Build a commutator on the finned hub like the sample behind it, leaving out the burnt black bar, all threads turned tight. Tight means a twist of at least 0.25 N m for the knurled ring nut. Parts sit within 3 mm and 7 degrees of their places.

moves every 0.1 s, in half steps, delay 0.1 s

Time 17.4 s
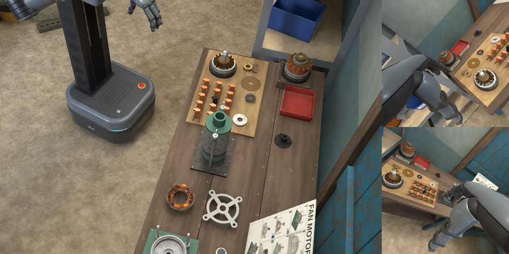C553 R473741551499600500587501450096t517487622i529606624m506607625r482607621e371732549 L547752617499600499413500550096t517513622i529394623m506393625r482393621e525743713

hold
B500500498
B500500491
B500500482
B500500472
R496500498 L497500497 B500500464
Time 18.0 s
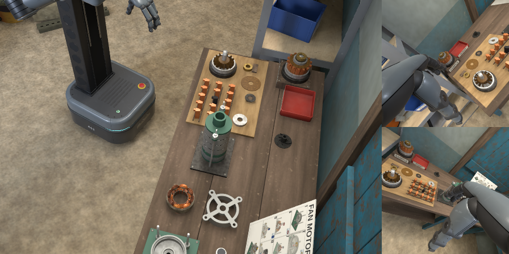C553 R471741550499600500586501448096t517487622i529606624m506607625r482607621e368732550 L545752614499600499415500552096t517513622i529394623m506393625r482393621e526743711

L497500497 B500500456
B500500449
R499500498 L499498498 B500500443
B500500437
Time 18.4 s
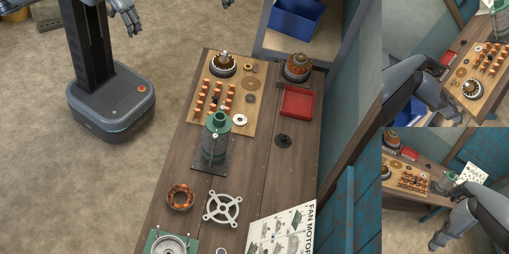C553 R454741543499600500578501438096t517487622i529606623m506607625r482607621e353732556 L537752597499600499422500562096t517513622i529394623m506393625r482393621e529744695

B500500432
L497500500 B500500427
B500500423
B500500420
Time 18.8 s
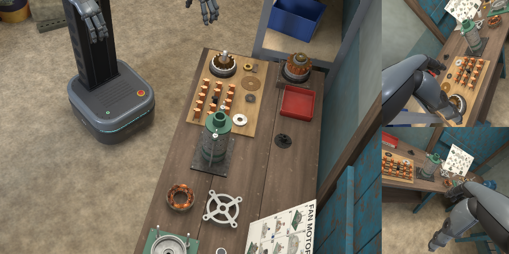C553 R427741535499600500564501424096t517487622i529606623m506607625r482607621e330732569 L519752572499600500436500577096t517513622i529394623m506393625r482393621e531743669

R498500501 B500500418
B500500416
R498498501 B500500416
R498498501 B500500417
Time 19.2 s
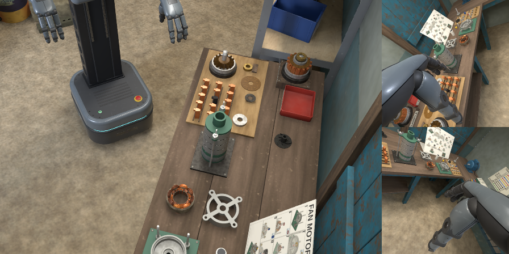C553 R393741534499600500544501410096t517487622i529606624m506607625r482607621e307732591 L491752548499600500456500590096t517513622i529394623m506393625r482393621e526743639

B500500420
B500500423
B500500427
B500500431
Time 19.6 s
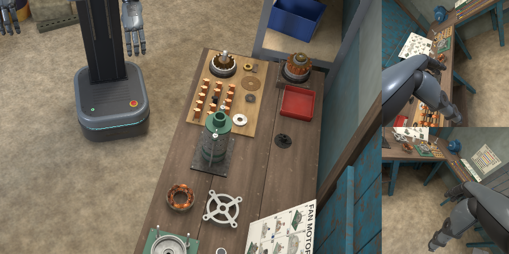C553 R359741541500600500521501402096t517487622i529606624m506607625r482607621e290732617 L458752531499600500479500598096t517513622i529394623m506393625r482393621e515743611

B500500436
B500500442
R503500500 B500500449
L503500500 B500500457
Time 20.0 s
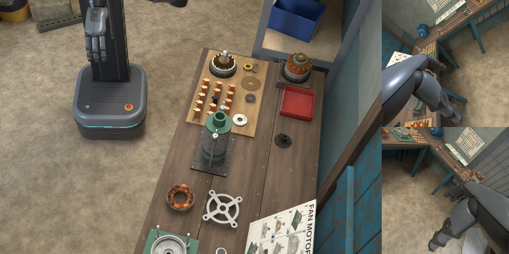C553 R335741553500600501501501400096t517487622i529606623m506607625r482607621e282732641 L429752524499600500499500600096t517513622i529394623m506393625r482393621e500743591

B500500466
B500500474
L503500500 B500500482
R503500500 B500500490
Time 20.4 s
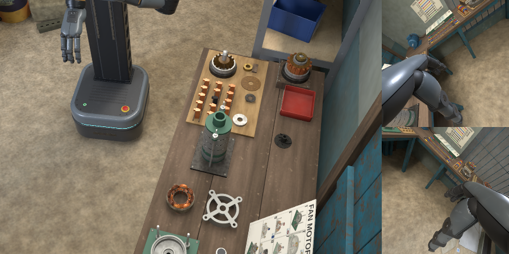C553 R322741562500600501490501400096t517487622i529606624m506607625r482607621e279732654 L412752522499600500510500600096t517513622i529394623m506393625r482393621e491743581

R504500499 L503500500 B502500497
B507500501
B515500501
B523500501
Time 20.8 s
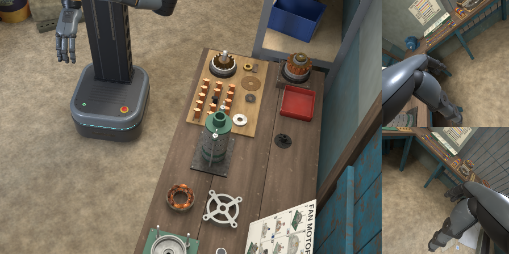C553 R320741562500600500489500401096t517487622i529606624m506607625r482607621e278732655 L410752521499600500512500599096t517513622i529394623m506393625r482393621e489744578

B531500500
R498502494 B538500500
B545500500
B551500500
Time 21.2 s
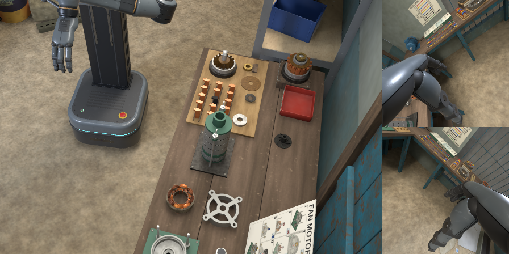C553 R319741549500600500489500401096t517487622i529606624m506607625r482607621e277732642 L408752508499600500512500599096t517513622i529394623m506393625r482393621e488744566

B556500500
B561500500
B565500500
B567500500
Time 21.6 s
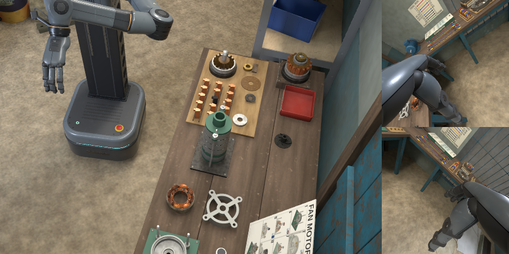C553 R316741525500600500489500401096t517487622i529606623m506607625r482607621e274732619 L406752484499600500512500599096t517513622i529394623m506393625r482393621e485744542

B569500500
B570500500
B571500500
B570500500
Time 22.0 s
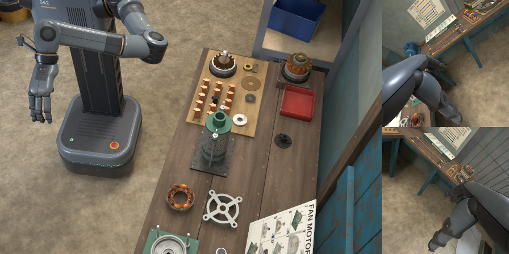C553 R313741499500600501489501401096t517487622i529606624m506607625r482607621e271732589 L403752458499600500512500599096t517513622i529394623m506393625r482393621e482744512

B568500500
B565500500
B561500500
B557500500
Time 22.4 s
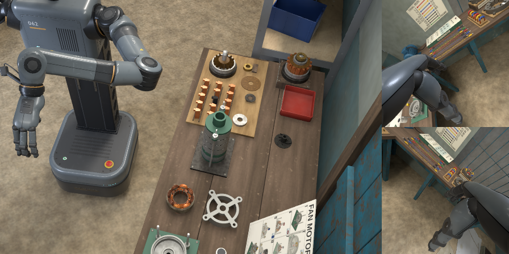C553 R309741466500600501489501401096t517487622i529606624m506607625r482607621e267732559 L399752425499600501512500599096t517513622i529394623m506393625r482393621e478744483

B552500500
B546500500
B539500500
B532500500
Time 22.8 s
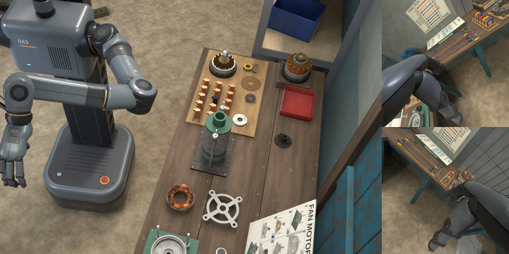C553 R307741443500600501489501401096t517487622i529606624m506607625r482607621e265732536 L396752402499600501512499599096t517513622i529394623m506393625r482393621e476744460

B525500500
B517500500
B509500500
B502500502
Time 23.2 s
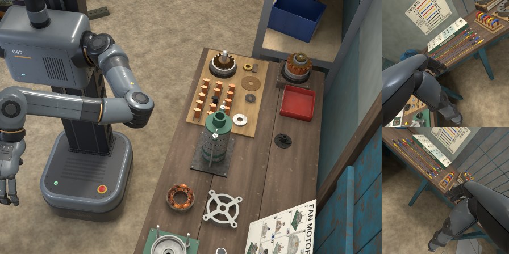C553 R305741432500600501489501401096t517487622i529606623m506607625r482607621e263732525 L395752391499600501512499599096t517513622i529394623m506393625r482393621e474744449

B499500507
B499500516
B500500525
R503502495 L505502496 B500500534
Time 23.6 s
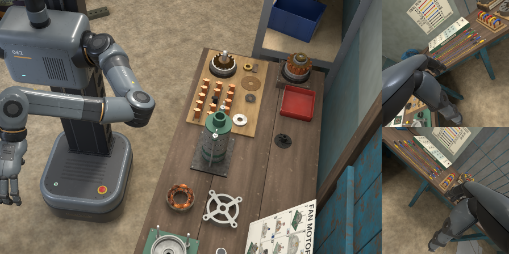C553 R307741430500600500491500400096t517487622i529606624m506607625r482607621e264732522 L398752391499600500510500600096t517513622i529394623m506393625r482393621e476743450

B500500541
B500500547
L503498503 B500500553
R501498502 B500500559
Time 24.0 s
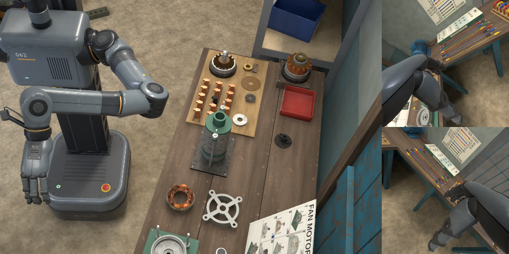C553 R321741420500600501502501400096t517487622i529606623m506607625r482607621e267732507 L416752392499600500498500600096t517513622i529394623m506393625r482393621e487744461

B500500565
B500500570
R503500500 L503500500 B500500574
B500500578
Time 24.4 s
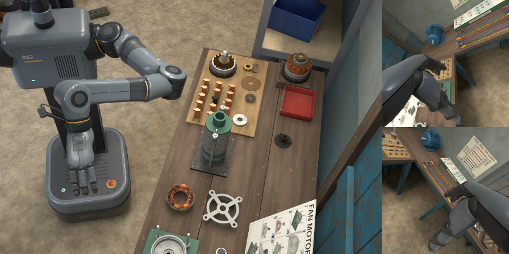C553 R346741409499600501521501402096t517487622i529606623m506607625r482607621e276732484 L444752400499600500479500598096t517513622i529394623m506393625r482393621e500744480

B500500580
B500500583
B500500584
B500500584
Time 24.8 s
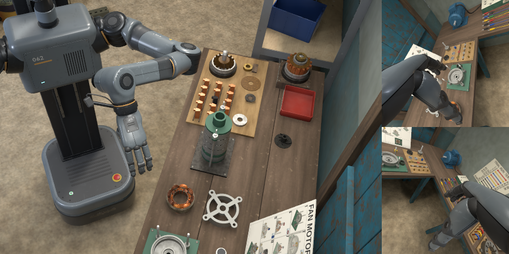C553 R378741403499600500544501410096t517487622i529606623m506607625r482607621e293732458 L476752417499600500456500590096t517513622i529394623m506393625r482393621e512744508

B500500583
B500500582
B500500580
B500500577
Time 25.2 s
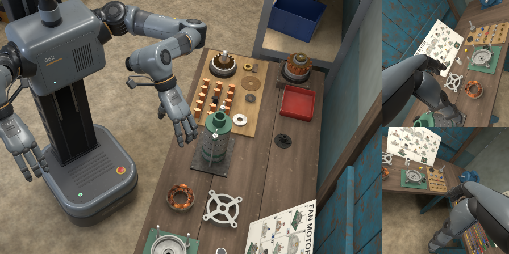C553 R409741403499600500562501422096t517487622i529606623m506607625r482607621e316732437 L502752438499600500438500578096t517513622i529394623m506393625r482393621e516744539

B500500573
B500500569
B500500563
B500500557
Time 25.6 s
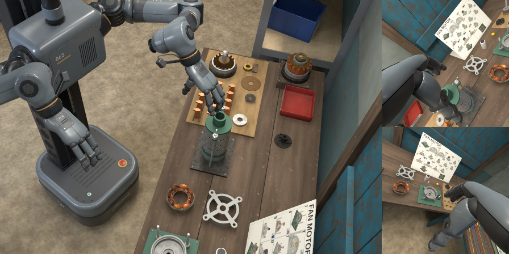C553 R443741413499600500580501440096t517487622i529606623m506607625r482607621e342732423 L524752470499600499420500560096t517513622i529394623m506393625r482393621e514744567

B500500551
R499500498 B500500544
B500500536
L499500498 B500500528
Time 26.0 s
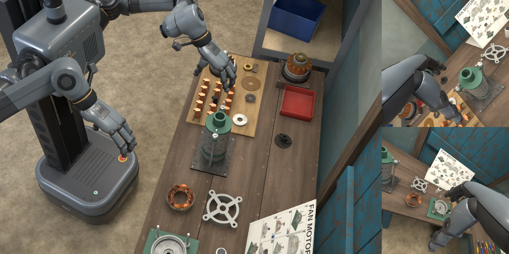C553 R463741423499600500589501454096t517487622i529606624m506607625r482607621e361732416 L534752492499600499412500547096t517513622i529394623m506393625r482393621e508744587

R496500498 L497498497 B500500521
B500500513
L497500497 B500500505
hold
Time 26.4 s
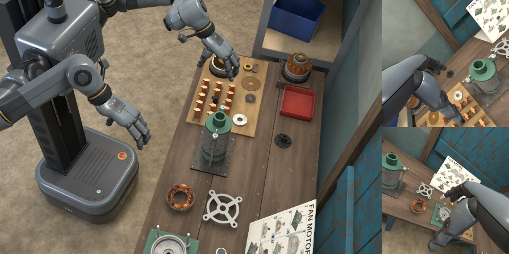C553 R470741427499600500591501459096t517487622i529606623m506607625r482607621e369732415 L537752501499600499409500541096t517513622i529394623m506393625r482393621e505743594

hold
hold
hold
hold
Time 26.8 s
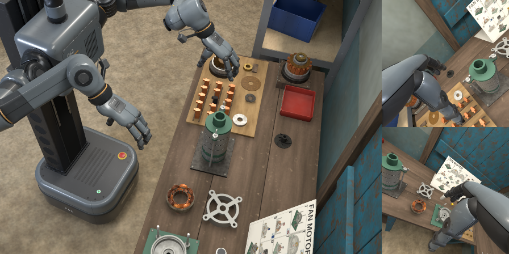C553 R471741428499600500592501460096t517487622i529606623m506607625r482607621e369732415 L536752501499600499409500540096t517513622i529394623m506393625r482393621e505744594

hold
L500504503504506499500e498490507
L499512508510516497500e495480519
L498520520515526496500e489466534
L499528531517532496500e482456548
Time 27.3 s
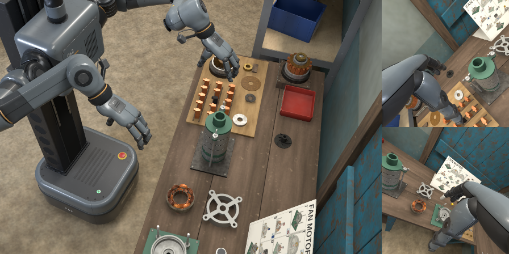C553 R471741427499600500592501460096t517487622i529606623m506607625r482607621e369732415 L536753502501600503411499545096t517513622i529394623m506393625r482393621e504741596

L503536546522538498500e474448560
L505544560520540502500e464444570
L504550576515540506500e453446579
L504552589509536508500e443452582
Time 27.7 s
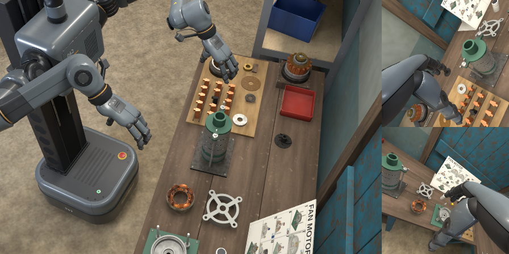C553 R471741427499600500592501460096t517487622i529606623m506607625r482607621e369732415 L537761511505598517427492568096t517513622i529394623m506393625r482393621e499731608

L501548594500532510500e436462580
L494542589492528512500e433474577
L491538579485522510500e434484568
L490532564481516508500e439494559
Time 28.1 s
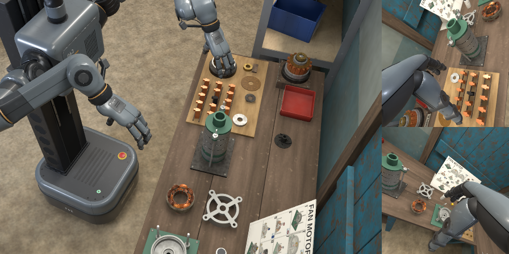C553 R471741428499600500592501460096t517487622i529606623m506607625r482607621e369732415 L537772531503598517447487584096t517513622i529394623m506393625r482393621e485722626

L489524550479510506500e448502547
L490516536483506504500e459504535
L493510521488504502500
L498506510
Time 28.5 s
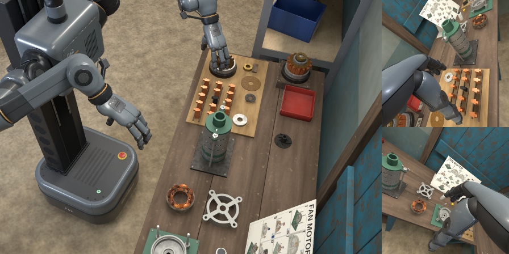C553 R471741428499600500592501460096t517487622i529606623m506607625r482607621e369732415 L535777541501600504454497589096t517513622i529394623m506393625r482393621e474722637

L500502503498500501500
hold
hold
hold
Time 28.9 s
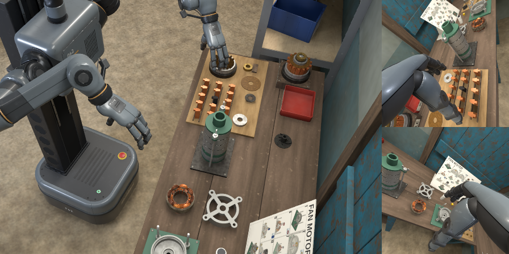C553 R471741428499600500592501460096t517487622i529606623m506607625r482607621e369732415 L535778543500600500455500589096t517513622i529394623m506393625r482393621e472723638

Lm500501500
Lm500515500r501508501
Lm500547486r503537497
Li500501500m500556466r505563472
Lm500545454r504557453
Lm500520463r502531450
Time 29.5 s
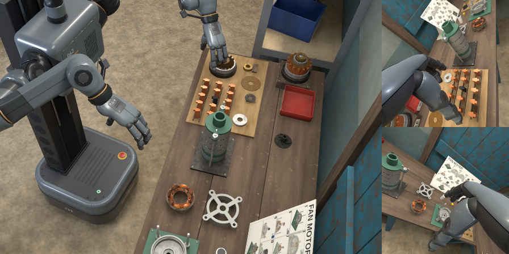C553 R471741428499600500592501460096t517487622i529606624m506607625r482607621e369732415 L535778543500600500455500589081t517513622i529394624m506436612r485429617e473723638

Lm500506481r500507470
Lr500499489
Lm500501498r500499496
L500510500500504497500t500495502i499510502
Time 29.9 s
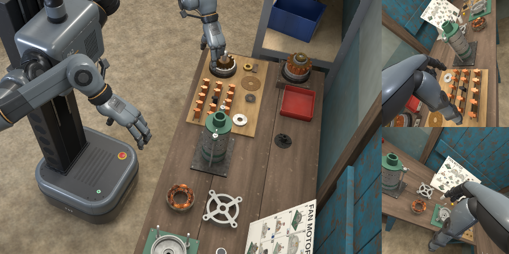C553 R471741428499600500592501460096t517487622i529606624m506607625r482607621e369732415 L535778543500600500455500589071t517513622i529395624m506456576r487460569e473723638

L497526500501508494500t500489502i499516502
L497546500502518490500i499515501
L497562500503530485500t500490501i499511500
L496578501502538480500t500489500i499510500
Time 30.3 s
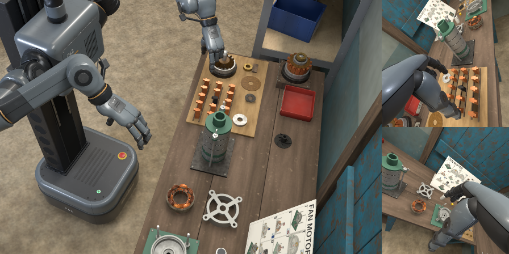C553 R471741428499600500592501460096t517487622i529606624m506607625r482607621e369732415 L535782543503600500459501591058t517506624i528407625m506456575r487459567e473724638

L496588501501540479500t500490500i499511500
L497588503498538478500t500490500i499511500
L497580503497536480500t500490500i499511500
L497566503497526484500t500491500i500506500
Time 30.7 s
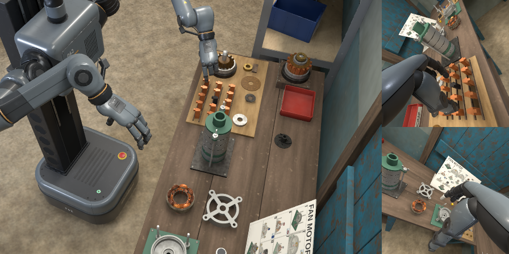C553 R471741428499600500592501460096t517487622i529606623m506607625r482607621e369732415 L535799543517598499487503599039t517494624i527420625m506456575r487459567e475727637

L498546501499514493500t500492500i500506500e512504493
L500528500t500492500e511498491
L500510500t500502499
Lt500493499i499510498m500500498r500500499
